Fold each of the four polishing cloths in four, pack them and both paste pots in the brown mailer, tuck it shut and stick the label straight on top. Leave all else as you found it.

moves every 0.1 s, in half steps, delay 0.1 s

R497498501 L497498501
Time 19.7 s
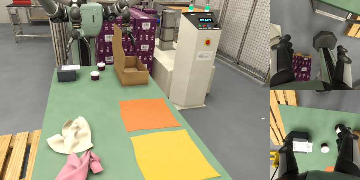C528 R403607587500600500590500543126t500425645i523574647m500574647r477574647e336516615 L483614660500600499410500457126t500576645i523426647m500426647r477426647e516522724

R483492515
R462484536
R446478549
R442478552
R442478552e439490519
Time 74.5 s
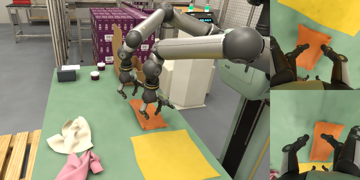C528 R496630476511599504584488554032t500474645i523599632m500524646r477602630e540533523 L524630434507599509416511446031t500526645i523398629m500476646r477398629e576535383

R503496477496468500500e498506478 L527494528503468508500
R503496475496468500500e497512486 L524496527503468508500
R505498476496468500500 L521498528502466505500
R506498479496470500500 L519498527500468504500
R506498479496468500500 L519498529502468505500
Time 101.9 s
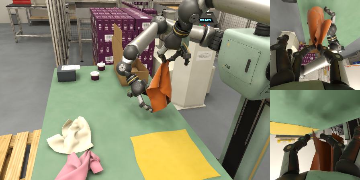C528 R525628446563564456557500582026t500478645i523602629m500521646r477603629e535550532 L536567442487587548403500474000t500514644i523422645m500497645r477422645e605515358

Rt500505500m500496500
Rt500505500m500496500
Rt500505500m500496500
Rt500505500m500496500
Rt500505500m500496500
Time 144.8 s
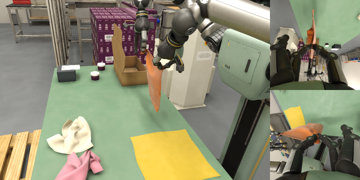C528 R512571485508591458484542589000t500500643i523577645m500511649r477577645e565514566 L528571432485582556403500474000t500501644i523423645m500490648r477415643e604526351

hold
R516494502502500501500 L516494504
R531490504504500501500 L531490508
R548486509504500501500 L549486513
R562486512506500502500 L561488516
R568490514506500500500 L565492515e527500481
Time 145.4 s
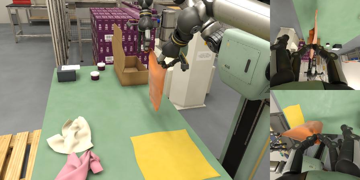C528 R518569486507591460484541590000t500500643i523577645m500511649r477577645e568513569 L533569434485582556403500474000t500501644i523423645m500490648r477415642e606526349

R568496514506498500500 L567498516
R565504515508498501500 L564504517
R561510514508500501500 L562510516
R559518515508500501500 L557520514
R553530513508500501500 L551532514
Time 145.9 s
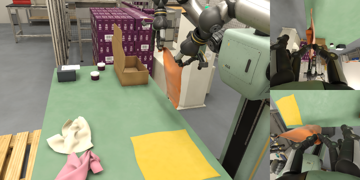C528 R535570490506594466484534592000t500500643i523577645m500511649r477577645e574515576 L551570438485582555404500474000t500501644i523423645m500490648r477415642e614527343

R528546505510500502500e497502501 L527548507498502499500
R503556499513498501500e485496483 L503556499496502499500
R481560493513498501500e473496472 L481560493497500497500
R470556488511500500500e467496465 L470556490497500497500
R462546487510500502500 L461546489497500497500
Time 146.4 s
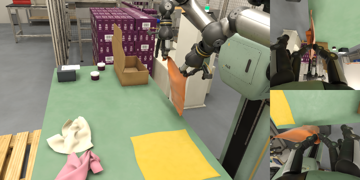C528 R540583491504597476483525595000t500500643i523577645m500511649r477577645e572516576 L555583439486583554403501474000t500501644i523423645m500490648r477415642e613533341

R458542487509500504500 L457540489497500497500
R456540487507500503500 L455540488497500497500
R454542486507500503500 L455544488497500497500e468506520
R456544487507500503500 L456544487497500497500
R458546487507500503500 L456544487497500497500
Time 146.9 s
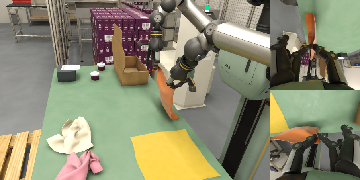C528 R526596487503599484483516597000t500500643i523577645m500511649r477577645e561515562 L541597436490585552403504475000t500501644i523423645m500490648r477415642e603536345

R458544487506500502500 L458544487495500496500
R456542487506500502500 L457542489495500496500
R458544487506500502500e462524455 L457542489497500497500
R458546487507500503500e460530456 L455544488497500497500
R458544487507500503500 L457544489
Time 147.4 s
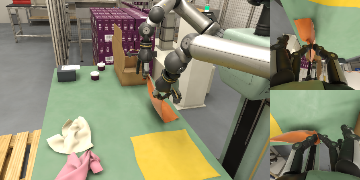C528 R515608484502599490482510598000t500500643i523577645m500511649r477577645e553519553 L530608433494587549404507475000t500501644i523423645m500490648r477415642e596539350

R456542487506500502500 L458544487496500499500
R458542487506500502500 L458542487495500496500
R458544487507500503500 L455542488
R456544487507500503500e470536447 L455542488497498497500
R456544487508500501500e470544447 L456544487495500496500
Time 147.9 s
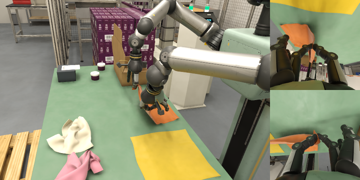C528 R501622481501600497482503598000t500500643i523577645m500511649r477577645e544527537 L516621429497588547404510475000t500501644i523423645m500490648r477414642e584545360

R458544487508502501500 L458542487
R458544487507500503500 L457542489497500497500
R458542485507500503500 L455542488497500497500
R458542487507500503500 L457542489495500496500
R466534488 L465534490
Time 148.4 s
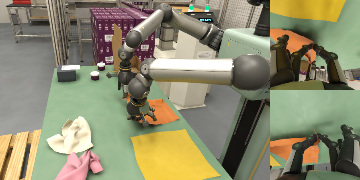C528 R489633477500600504483496598000t500500643i523577645m500511649r477577645e539535525 L504632426501590544404513475000t500501644i523423645m500490648r477414642e577549371

R477524493503500503500e488540465 L477522493
R490510498e491530484 L491510496
L500500500497500501500
hold
hold
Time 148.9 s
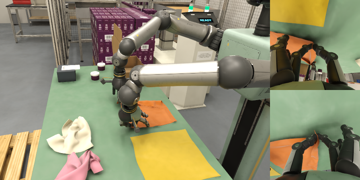C528 R483638476499600507483493598000t500499643i523577645m500510649r477577645e537542519 L498638424502590543404514475000t500501644i523423645m500490648r477414642e572553379

hold
hold
L503500499
hold
L504500500
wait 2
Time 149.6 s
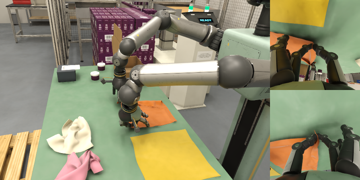C528 R483638476499600506483493598000t500499643i523577645m500510649r477577645e537542519 L498638424502591542404514475000t500501644i523423645m500490648r477414642e572553379

hold
R500498500t500519487i500503499m500460472r500503499 L503498499t500479486i500497499m500539473r500496497
R499498502t500502496i500512494m500479486r500512494 L501496498t500497495i500488494m500520488
R499496504t500483501i500519489m500505496r500519489 L499496497497500501500t500516500i500482490m500495497r500489492
R499496504498500499500t500480502i500518488m500515498r500518488 L499496497t500522501i500486492m500484499r500482486
R499496502t500472503i500513491m500517499r500513491 L498496499497500501500t500526501i500487491m500482499
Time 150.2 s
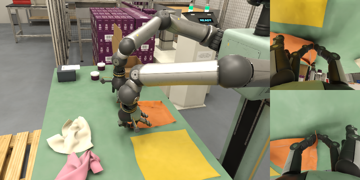C528 R482638476499600506483494598007t500489643i523594636m500514646r477594636e537542519 L498638423501591541404513475007t500512644i523407637m500487646r477408638e572552380

R499498502t500481502i500509493m500513501r500509493 L498496499497500501500t500518501m500486501r500489491
R499496502t500490500m500505500 L498496499496500500500t500508500m500495500r500496496
R499496502t500498500 L501494498i500496496r500498498
R499492502498500499500 L504482500496494500500
R502488501 L506470500492488503500i500496496
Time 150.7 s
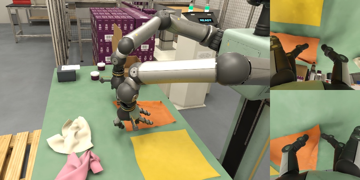C528 R482637476499600506483494598036t500472645i523602630m500526646r477602630e537542518 L497637423501592539404512474035t500527645i523401633m500474646r477398630e572552381

R502480501 L509460506488482504500i500496496
R503476499 L514460508486476503500i500496496
R503474499497500501500 L520468510488470502500
R503474497 L525478512492468499500
R505476493498500499500 L531484515494468498500e510486487
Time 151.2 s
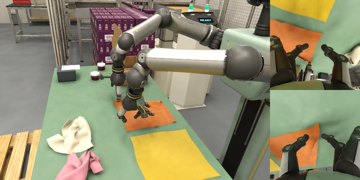C528 R481632476499600504483496598035t500473645i523602629m500526646r477602630e538539519 L499628425491596528412506452035t500527645i523402633m500474646r477398629e575545377

R507480488498500499500 L535486516494470500500i500494494e509486488
R508484486 L538488517492468499500
R509486482498500499500 L541490521493468497500i500496496
R510490480 L546492520494468498500i500496496
R510492480 L548492521494468498500
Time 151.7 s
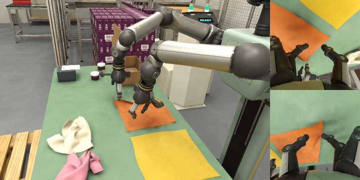C528 R483628472500600502483498598035t500473645i523602629m500526646r477602630e539537518 L509625430486597519431504428035t500527645i523401633m500474646r477398629e578542372

R511492478498500499500 L547494523493468497500i500496496
R511492478 L546494525493468497500
R510494480 L545496529494470498500e496482520
R510494480497500501500 L545496529494470498500e496474526
R513496479 L542498530497468497500i500496496e496472531
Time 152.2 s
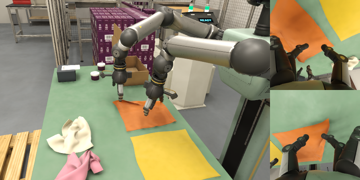C528 R485626466500600501483499598035t500473645i523602629m500526646r477602630e539536515 L522624437484598507458500409035t500527645i523402633m500474646r477398629e578537375

R512496481 L539500533500468496500e496478533
R513498477500498500500 L538500539500466494500e490488535
R515498478500496500500 L539500543500466494500e490486541
R516500481500494500500 L537500547500468496500i500494494e490482548
R516498483500494500500 L537500552500468496500e488492547
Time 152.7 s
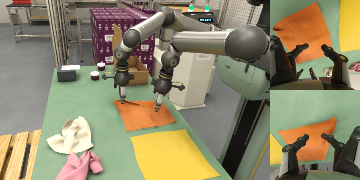C528 R488626460500600500480500598035t500473645i523602629m500526646r477602630e539536512 L532625447487599502488501401035t500527645i523402633m500474646r477398629e577532384

R516498481498496499500 L538502556500468496500i500496496e486496551
R516502481500496500500 L538504556500468496500i500496496e490490556
R517502483500494500500 L535504557500468496500e492492557
R519502484500494500500 L533504556500470494500i500496496
R514502486 L527504545500476496500
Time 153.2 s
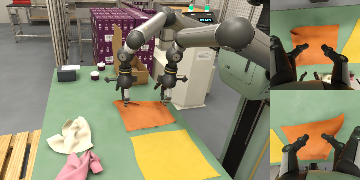C528 R492627456500600500476500597035t500473645i523602629m500526646r477602630e540536510 L541626461491600499516500401035t500527645i523402633m500474646r477398629e575530396

R511502489500498500500 L522502532501484498500e496498531
R507500494 L513502516e501492518
L505500504500498500500i500496496
R503498499
hold
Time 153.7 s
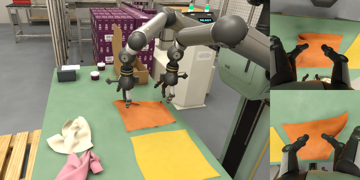C528 R493627454500600500474500597035t500473645i523602629m500526646r477602630e540536509 L544627468493600498526500403035t500527645i523402633m500474646r477398629e574530404

hold
Li500494494
R501502498500498500500 L504502501501498498500
R495508496500494500500 L503508508501494496500i500496496
R492520493500492500500 L503518514502492494500i500496496
R488530491500490500500 L505530519503490493500
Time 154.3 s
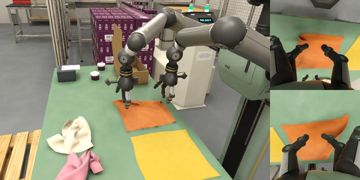C528 R492629453500600500472500596035t500473645i523602629m500526646r477602630e540537508 L544629469495600498529500404035t500527645i523401633m500474646r477398629e573531404

R490536492499490502500 L506538517503490493500i500496496
R494540493499492502500 L504540512501492496500
R499536497500496500500 L504536506501496498500
R503528499500498500500 L504528501
R503518499 L503518499i500496496
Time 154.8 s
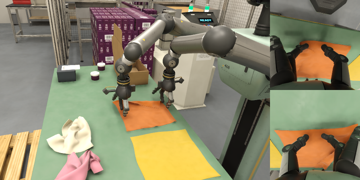C528 R489639452501600500465500594035t500473645i523602629m500526646r477602630e539543504 L545639472500600500535500406035t500527645i523402633m500474646r477398629e570539408

R502512501 L503512499
R502508501 L503508499
R503506499 L502506501
R504508501m500500501 L502506501m500501500
L501504498t500496499i500496497m500506499r500502502
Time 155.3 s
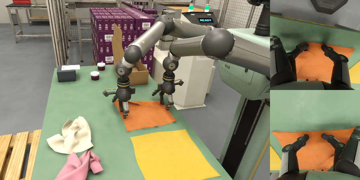C528 R489641452500600500465500594034t500473645i523602629m500526646r477602630e538545504 L545641472500600500535500406035t500527645i523402633m500475646r477398629e569541408

Lt500492498i500499500m500511497r500506505
Lt500490497i500504503m500514496
Rm500500501 Lt500493499i500507506m500509498r500506505
Li500507505m500502500r500506505
Lt500499501m500498502r500507505
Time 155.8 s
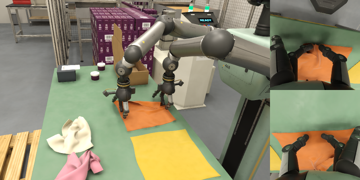C528 R489641452500600500465500594034t500473645i523602629m500525646r477602630e538545504 L545642472500600500535500406014t500519642i523407637m500488643r477404635e569541408

Li500501500m500497502r500504503
Lt500501502m500497502r500500499
Lm500497502r500498499
Li500498499r500498498
Rt500503500m500498501 Lt500496499i500497498m500506498r500498498
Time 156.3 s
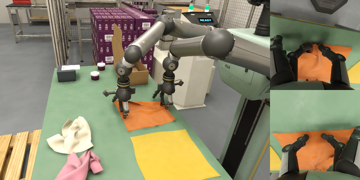C528 R489641452500600500465500594034t500473645i523602629m500525646r477602630e538545504 L545642472500600500535500406016t500518644i523409638m500484645r477407637e569541408

R503506499t500505500m500496500 Lt500486495i500499500m500520491r500498498
Lt500477490i500503502m500532482r500497498
Rt500505500m500495500 Lt500477489i500505503m500530482r500499499
Rt500504500 Li500504502r500501500
Rt500504500m500496500 Lt500480490i500505503m500527484r500502502
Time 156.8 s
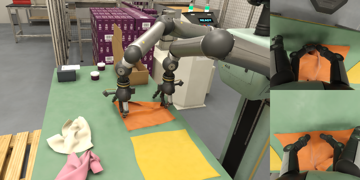C528 R489641451500600500465500594024t500478645i523602629m500520646r477602630e538545504 L545642472500600500535500406000t500511642i523411640m500495641r477409638e569541408

Rt500504500m500496500 Lt500479489i500507504r500506503
Rt500504501m500496501 Li500507504r500507504
Rt500504501 Lm500528483
Rt500504500m500496500 Li500504502r500506503
Rt500505500m500495500 Lr500505503
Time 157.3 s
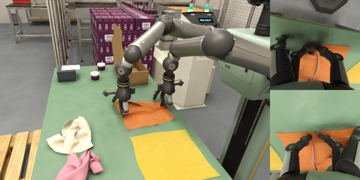C528 R489641451500600500465500594015t500483645i523602629m500516646r477602630e538545504 L545642472500600500535500406000t500511642i523418643m500495642r477416642e569541408

Rt500505500 Li500503501r500505502
Rm500496500 Lm500528482
Rt500504500m500496500 Li500502501
Rt500504500m500496500 Lr500501500
Rt500504501m500496501
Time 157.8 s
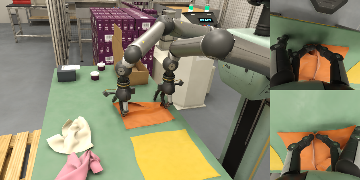C528 R489641451500600500465500594002t500489644i523602629m500509646r477602630e538545504 L545642472500600500535500406000t500511642i523422645m500495642r477422645e569541408

Rt500504501m500496501
Rt500504500m500496500
Rt500501499m500498499
Rt500511495i500499501m500483492r500499501
Rt500521489i500496503m500469482r500496503
Rt500528483i500493506m500460471r500493506
Ri500494505r500494505
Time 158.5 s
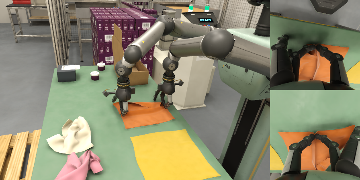C528 R489641451500600500465500594000t500491645i523601631m500507647r477601631e538545504 L545642472500600500535500406000t500511642i523422645m500495642r477422645e569541408

R504506501i500494505m500465474r500494505
Rt500524485i500494505r500494505
Ri500494504r500494504
hold
Ri500496502r500496502
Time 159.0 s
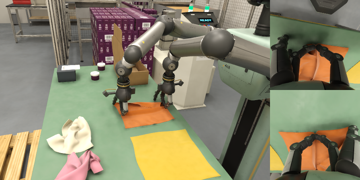C528 R489641451500600500465500594000t500494644i523591638m500504645r477591638e538545504 L545642472500600500535500406000t500511642i523422645m500495642r477422645e569541408

Ri500495503r500495503
Ri500494503r500494503
Ri500494503r500494503
hold
Ri500495502r500495502
hold
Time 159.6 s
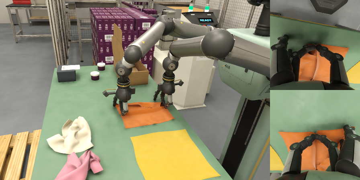C528 R489641451500600500465500594000t500494644i523581643m500505646r477581643e538545504 L545642472500600500535500406000t500511642i523422645m500495642r477422645e569541408

Ri500496502r500496502
hold
R504504501 L503500499
R504498501504500501500 L503494499502500501500
R504492501506500502500 L503488499506500502500
R504484500507500503500 L501480496507500503500t500478488
R505476498509500504500 L503476497507500503500
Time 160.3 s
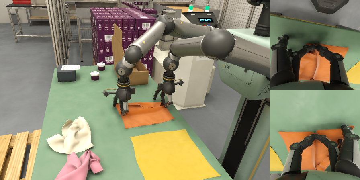C528 R489640452499600502465497594000t500494644i523577645m500505646r477578645e539544502 L545640472499600503535503406000t500511643i523422645m500496642r477422645e570540404

R506474496509500504500 L505476498507500503500t500477488m500529481
R503478499507500503500 L503478499507500503500
R503484499506500502500 L502482501507500503500
R502490501504500501500 L502488501
hold
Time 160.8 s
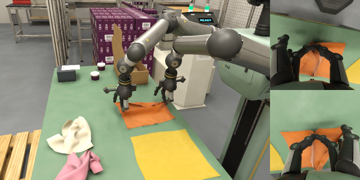C528 R490635451496600509465491593000t500494644i523577645m500505646r477578645e541541498 L545635472496600509534510407000t500511643i523422645m500495643r477422645e571539399

hold
hold
R504498500t500521486i500502499m500467476r500502499
R506498500496500499500t500507494i500511494m500484489r500511494
R508500501494500498500t500488500i500517491m500508499r500517491
R507502503493500497500t500480501i500518489m500520501r500518489
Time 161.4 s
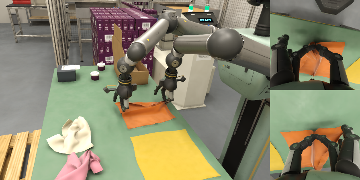C528 R490635451497600508465491593000t500493643i523580644m500505645r477580644e541541498 L545634472496599509534510407000t500511643i523422645m500495643r477422645e571538399

R507506503489500496500i500513491r500513491 Lm500530480
R507508503489500496500t500488501i500506495m500514502r500506495
R507510503493500497500m500505501
R504510501t500499500i500505496r500505496
R503512499
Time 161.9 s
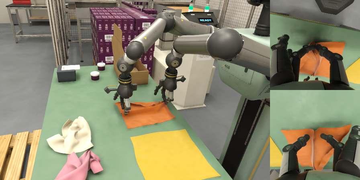C528 R491637452500600500465500594031t500475644i523599632m500524647r477599632e539542506 L545635472496599509534510407000t500511643i523422645m500495643r477422645e571539399

R503514499m500499500
R503512499
R504512501t500501500
R504510501m500498500
R502508501
